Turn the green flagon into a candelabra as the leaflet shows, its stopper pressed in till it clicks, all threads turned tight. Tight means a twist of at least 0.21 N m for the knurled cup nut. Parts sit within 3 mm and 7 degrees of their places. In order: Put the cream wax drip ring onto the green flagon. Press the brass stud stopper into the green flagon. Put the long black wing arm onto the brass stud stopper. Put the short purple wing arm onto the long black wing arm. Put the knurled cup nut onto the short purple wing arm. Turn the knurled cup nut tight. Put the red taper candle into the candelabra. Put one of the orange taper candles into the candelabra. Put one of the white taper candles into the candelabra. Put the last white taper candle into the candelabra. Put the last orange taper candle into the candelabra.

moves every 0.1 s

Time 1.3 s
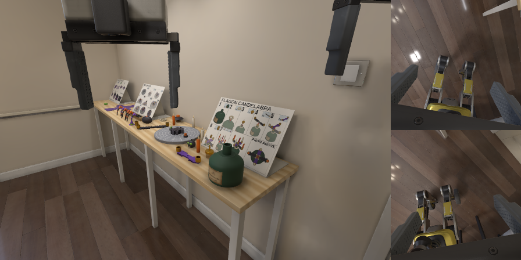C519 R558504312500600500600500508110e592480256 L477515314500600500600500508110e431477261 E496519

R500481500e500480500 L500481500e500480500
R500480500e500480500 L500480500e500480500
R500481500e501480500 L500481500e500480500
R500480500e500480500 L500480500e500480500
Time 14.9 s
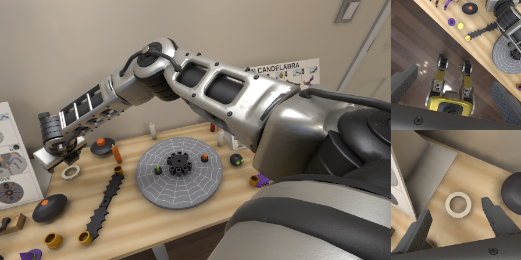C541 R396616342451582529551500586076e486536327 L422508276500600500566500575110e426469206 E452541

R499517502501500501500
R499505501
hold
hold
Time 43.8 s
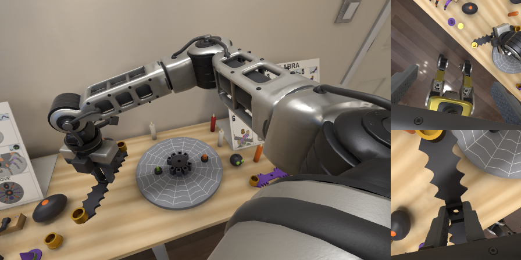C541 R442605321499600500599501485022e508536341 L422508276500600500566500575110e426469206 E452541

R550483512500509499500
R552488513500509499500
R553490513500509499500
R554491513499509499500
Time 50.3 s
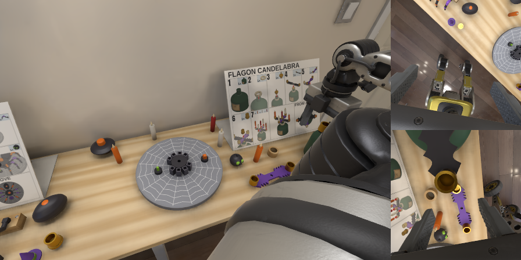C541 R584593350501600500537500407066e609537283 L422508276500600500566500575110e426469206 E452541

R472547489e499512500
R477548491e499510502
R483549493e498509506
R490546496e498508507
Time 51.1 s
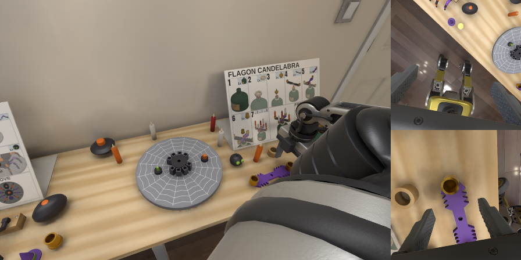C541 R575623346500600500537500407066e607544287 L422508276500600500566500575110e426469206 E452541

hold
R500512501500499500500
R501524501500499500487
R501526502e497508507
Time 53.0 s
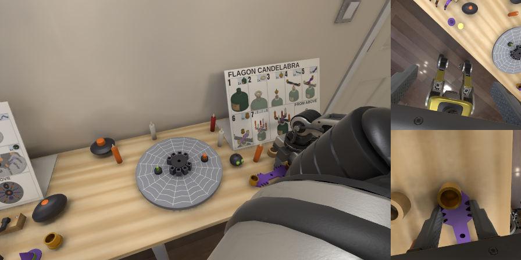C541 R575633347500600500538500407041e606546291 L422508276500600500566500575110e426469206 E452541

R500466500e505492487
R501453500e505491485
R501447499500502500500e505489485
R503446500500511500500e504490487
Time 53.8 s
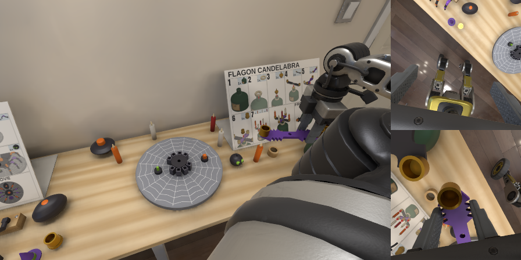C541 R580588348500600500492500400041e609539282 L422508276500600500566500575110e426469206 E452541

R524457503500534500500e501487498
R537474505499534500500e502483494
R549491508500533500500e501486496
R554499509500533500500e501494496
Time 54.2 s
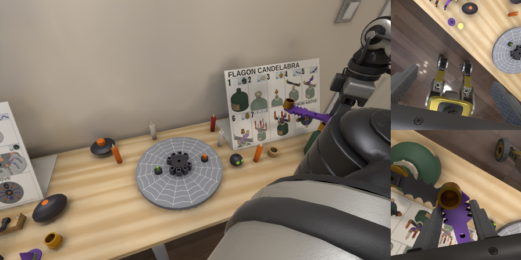C541 R597579350500600500444500417041e609533280 L422508276500600500566500575110e426469206 E452541

R555500509500533500500e500497501
R554500508500532500500e499499506
R551502508501530499500e499498509
R540508506501526499500e499500510
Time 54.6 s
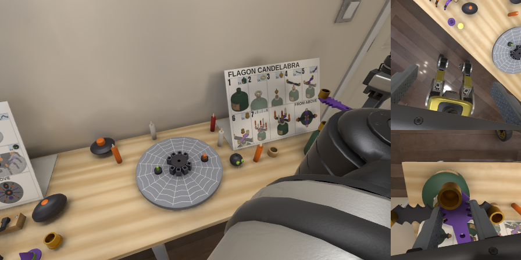C541 R620579354499600500413499451041e609532282 L423508276500600500566500575110e426469206 E452541

R528513504500520499500e499503509
R514510503500511499500e499503506
Re500502502
hold
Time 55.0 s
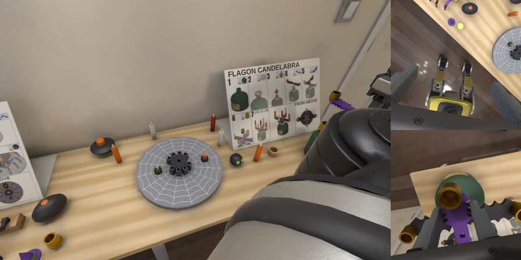C541 R625582355500600500407500464041e609533285 L422507276500600500566500575110e426468206 E452541

hold
R500503500498500501500
R500507500496500502500
R499508500495500503500
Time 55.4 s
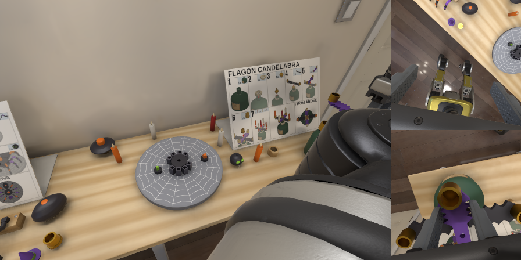C541 R625584354498600496407497464041e608533286 L422507276500600500566500575110e426469206 E452541

R499506500496500502500
R500506501498500501500
R501507501
R501508501
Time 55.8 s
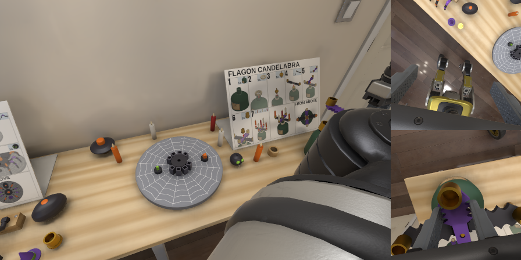C541 R625587355496600492407494464041e608533289 L422507276500600500566500575110e426469206 E452541

R500508501
R500509501504501498500
R500509500508500496500
R500505500507500497500
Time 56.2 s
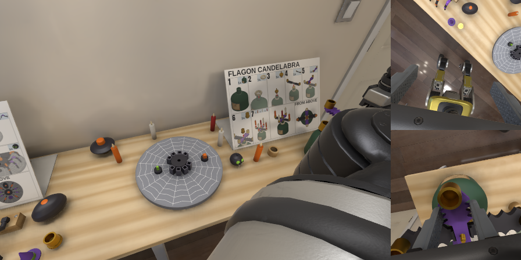C541 R625591355500600500407500464041e608535285 L422507276500600500566500575110e426469206 E452541

hold
R500501500
hold
R500501500500500500517
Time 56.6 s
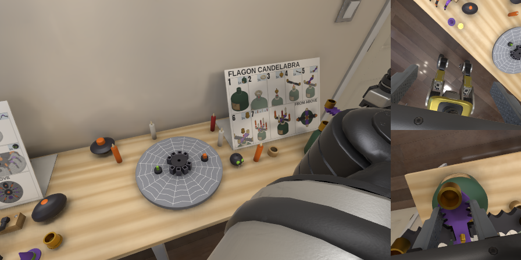C541 R625591355500600501407500464041e609535284 L422507276500600500566500575110e426469206 E452541

hold
hold
hold
R500497500
R498483499
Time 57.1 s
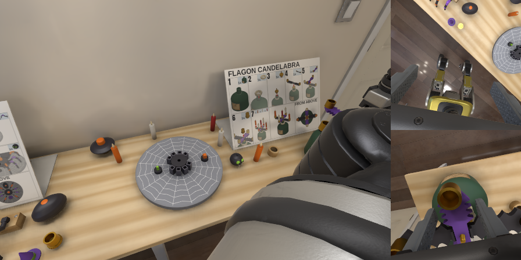C541 R625591354500600500407500464058e609535284 L422507276500600500566500575110e426469206 E452541

R493469498500499500500e501491499
R478469493500494500500e502493491
R462479488500488500500e502495485
R452490486499484500500e502499484
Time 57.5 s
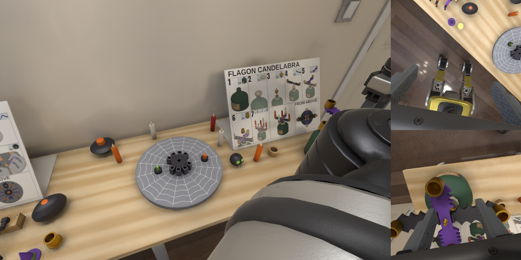C541 R615579352500600501410500456058e609532280 L422507276500600500566500575110e426469206 E452541

R448498485499484500500e501503486
R446503484500484501500e501504488
R446505484500483501500e500504492
R447506484499483501500e500503499
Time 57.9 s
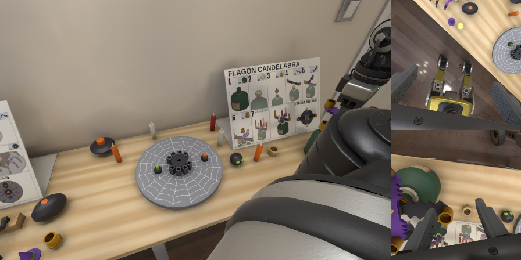C541 R593580345501600501424501435058e610533275 L423508276500600500567500575110e426469206 E452541

R447507484499483501500e500503502
R446508484500483501500e499504507
R446507485500484501500e499503513
R447508485500484501500e497502520
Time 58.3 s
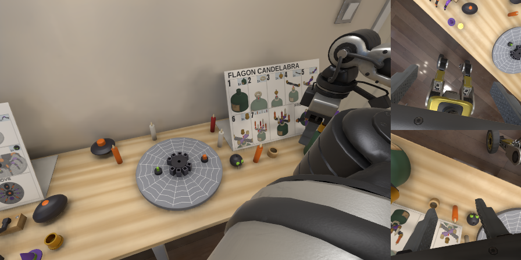C541 R570583338500600501442501418058e609535278 L422508276500600500566500575110e426469206 E452541

R447509485499483500500e498502525
R447508487500483500500
R446508489500483501497
R446508492499483501500
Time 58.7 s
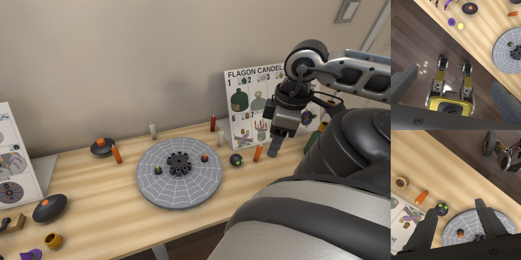C541 R546587332500600500465501406055e607534293 L422508276500600500566500575110e426469206 E452541

R446508495500483501500
R446508493500484500500
R447507489500485500500
R447507486500485501500
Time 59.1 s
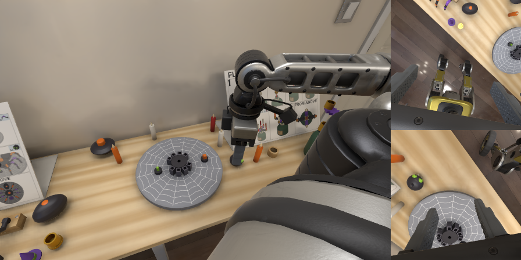C541 R523590328501600500489500401055e594532318 L422508276500600500566500575110e426469206 E452541

R448507484500485501500
R450507481500484500500
R451507478500484501500
R451507476500484501500e438500533
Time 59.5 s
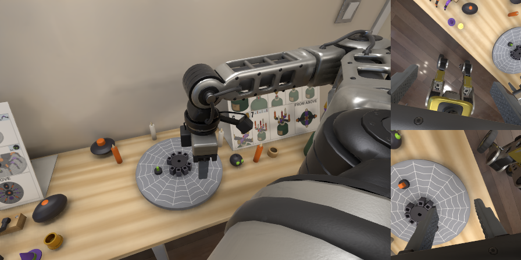C541 R501593320500600500513500401055e570533337 L422508276500600500566500575110e426469206 E452541

R451507476500483500500e433500526
R450507479500483500500e434501519
R449508482499483501500e436504510
R448508484500483501500e437503504
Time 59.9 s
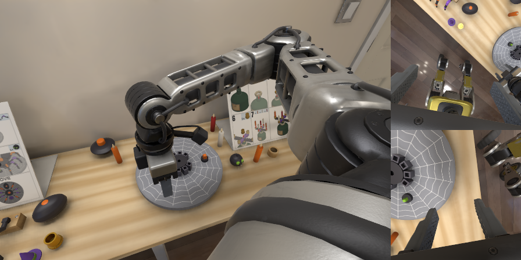C541 R479597310501600500538500407055e541534346 L423508276500600500566500575110e426469206 E452541

R448508485500483501500
R448507485500484501500
R448507485500484501500
R448507485500483500500
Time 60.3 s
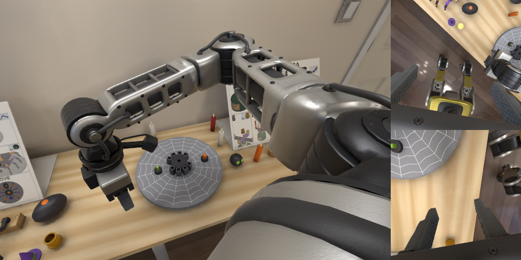C541 R456600303500600500559500420055e515535343 L422508276500600500566500575110e426469206 E452541

R447507485500483500500
R447508485500484501500
R448508485500484501500
R448509486500483501500
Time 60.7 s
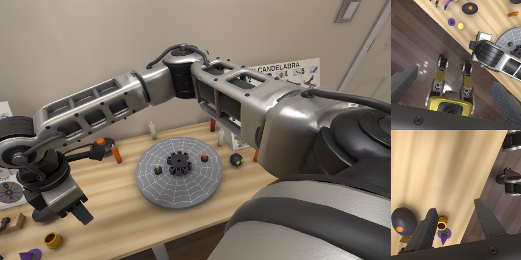C541 R433603296501600500577500437055e494538333 L422508276500600500566500575110e426469206 E452541

R449512487500483501500
R455521488500484501500
R463530490500485501500
R477534495500490501500
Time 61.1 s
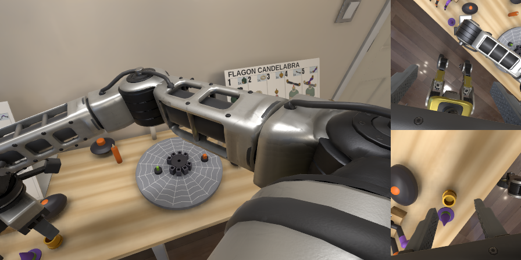C541 R413612290501600500590499457055e478544318 L422508276500600500566500575110e426469206 E452541

R490531500
R497519502
hold
hold
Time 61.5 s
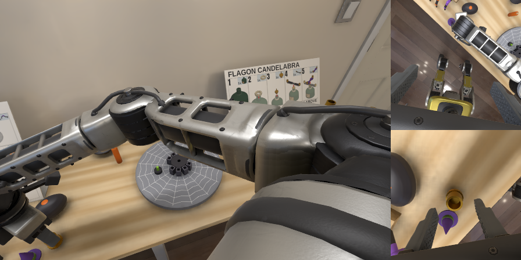C541 R411621290500600500592500460055e476548314 L422508276500600500566500575110e426469206 E452541

hold
R499515501
R499529502500500500488
R499531501
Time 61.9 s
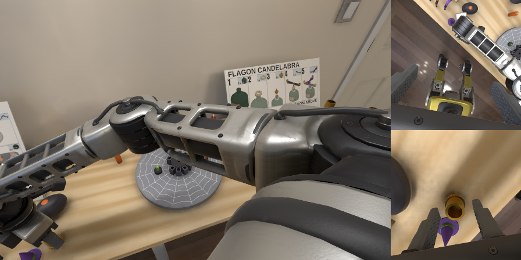C541 R411629290500600500592500460043e476552312 L422508276500600500566500575110e426469206 E452541

R499524501
R500514500
hold
hold
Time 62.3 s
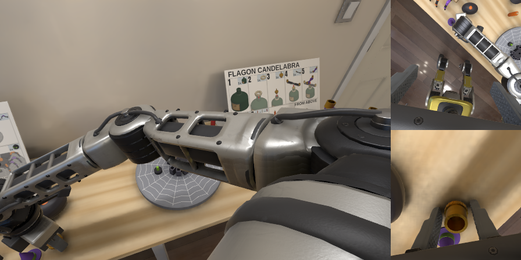C541 R410634290500600500592500460043e476555310 L422508276500600500566500575110e426469206 E452541

R501500500500500500477
hold
hold
hold
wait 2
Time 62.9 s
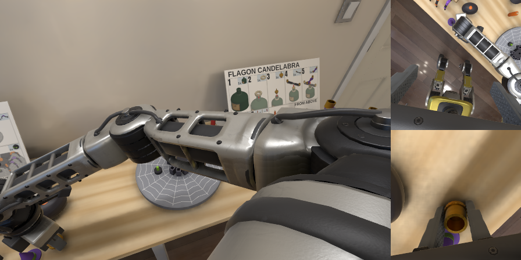C541 R411634290500600500592500460030e476555310 L422508276500600500566500575110e426469206 E452541

R500482500
R500463500
R502451501
R507448502
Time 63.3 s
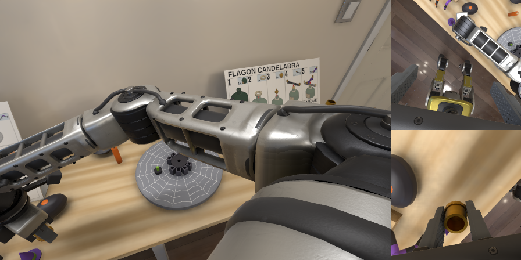C541 R411618291499600500592501460030e477548315 L422508276500600500566500575110e426469206 E452541

R519453507
R533462512500501499500
R544474515500502499500
R550484517500502499500
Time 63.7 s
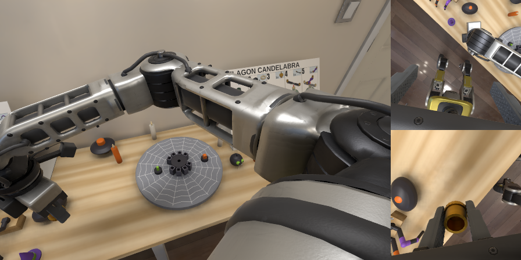C541 R426603296500600501591501459030e487539328 L422508276500600500566500575110e426469206 E452541

R552490518499502499500
R553492518499502500500e547489528
R553493518500502500500e549489524
R553493518500502499500e550495519
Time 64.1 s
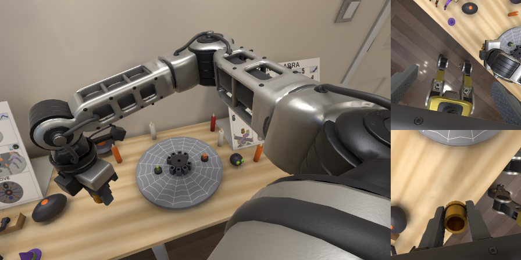C541 R449599304499600500590501456030e508534341 L422508276500600500566500575110e426469206 E452541

R553493518500502499500e552495515
R553493519500502499500
R553492519500502499500
R553492518499502499500
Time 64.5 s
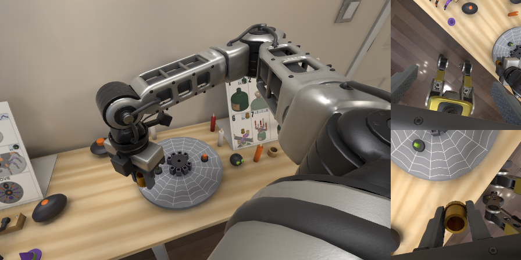C541 R472596312499600500588501453030e532532346 L422508276500600500566500575110e426469206 E452541

R553493518499502499500
R553493518500502499500
R553492518
R553492519500502500500
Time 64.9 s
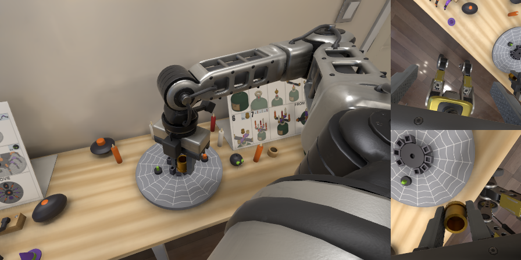C541 R495592320499600500587501451030e561532341 L422508276500600500566500575110e426469206 E452541

R553492519
R553492518500502499500
R552492518500502499500
R552493518500502499500
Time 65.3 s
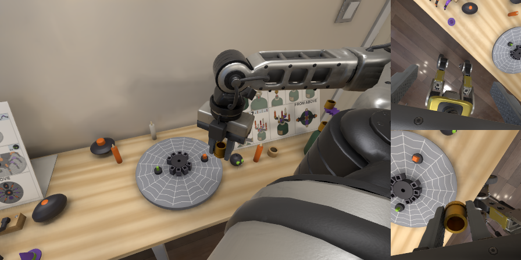C541 R518589329499600500586501448030e588533324 L422508276500600500566500575110e426469206 E452541

R553493518500502499500e540506450
R553492518500502499500e531509452
R552492519500502500500e525507454
R552492519500502500500e519504458
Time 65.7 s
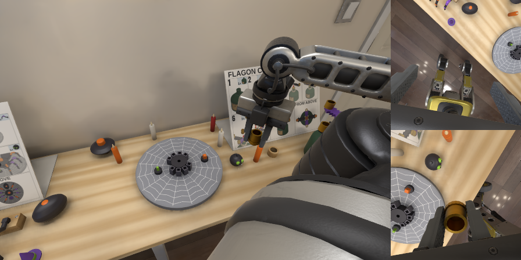C541 R541586337499600500584501446030e603535303 L422508276500600500566500575110e426469206 E452541

R553492518500502499500e514505463
R552492519
R552493519500502499500
R552493519e505502481
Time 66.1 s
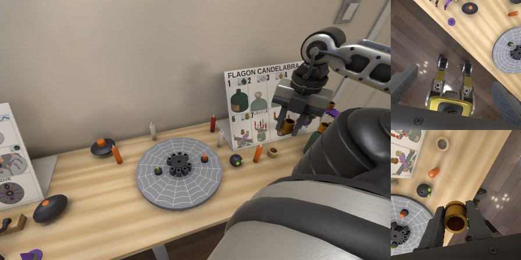C541 R564583345500600500583500444030e607537289 L422509276500600500566500575110e426469206 E452541

R552493518500502499500
R552493519500502500500
R553494519500502500500e501498496
R553495519501502499500e500498501
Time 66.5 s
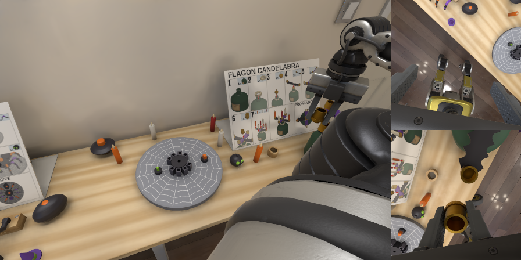C541 R587580353499600500581501441030e608536285 L422508276500600500566500575110e426469206 E452541

R552497520501502499500e499498506
R552498520500502499500e498496511
R552500519500502499500e497497514
R550503519
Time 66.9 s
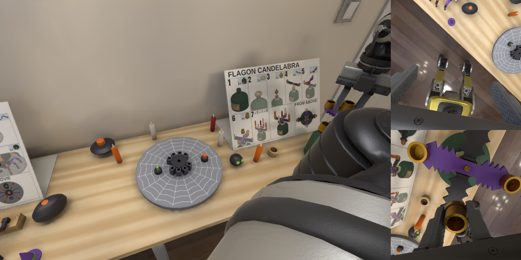C541 R610579361499600500579501439030e608535289 L422508276500600500566500575110e426469206 E452541

R540507516501501499500
R528511512
R515508507500501499500
R504502503500501499500
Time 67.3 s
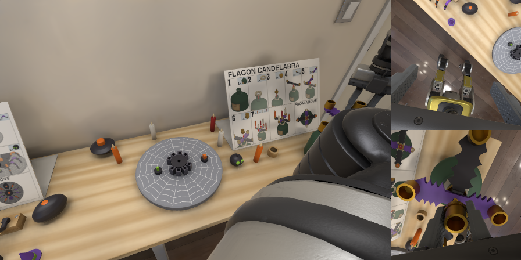C541 R621583365499600500578500438030e606534294 L422508276500600500566500575110e426469206 E452541

hold
hold
hold
hold
R500504501
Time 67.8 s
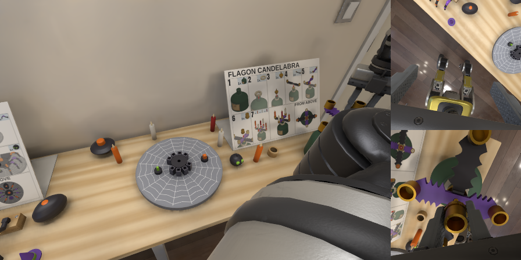C541 R621583365500600500578500438030e606534294 L422508276500600500566500575110e426469206 E452541

R500508501
R500508500
R500506500
R500506500
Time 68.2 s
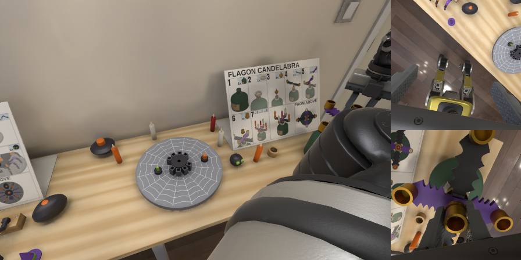C541 R621586365500600500578500438030e606535294 L422508276500600500566500575110e426469206 E452541

R499506500
R499505500
R500504500
hold
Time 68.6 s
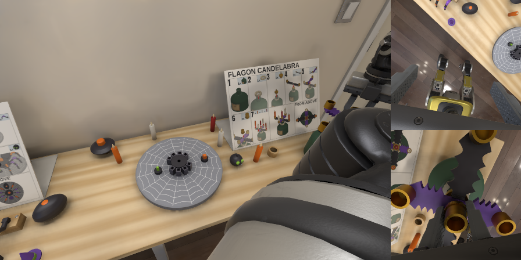C541 R621588365500600500578500438030e606535294 L422508276500600500566500575110e426469206 E452541

hold
hold
R500502501500522500500e499506500
R500502501500543500500
R499502501500551500500
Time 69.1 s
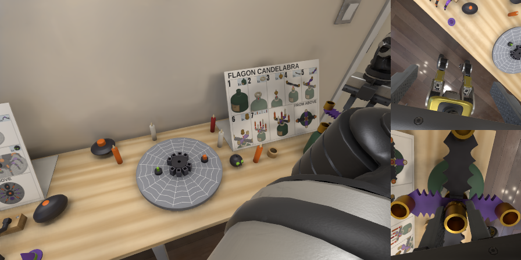C541 R621589365500600500555500417030e606538295 L423509276500600500567500575110e426469206 E452541

R499502501500552500500e500503500
R499502501500553501500
R499502501500553500500
R499502501500552500500e500502501
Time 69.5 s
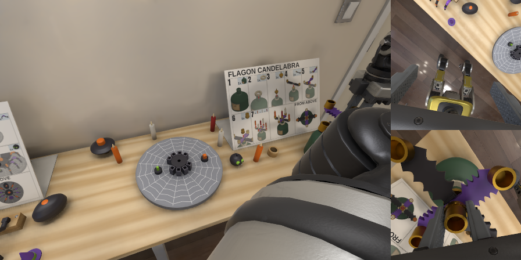C541 R621588365500600500480500402030e606537295 L422508276500600500566500575110e426469206 E452541

R499502501500552500500
R499502501500553500500e499506500
R499502501500553500500
R499502501500552501500
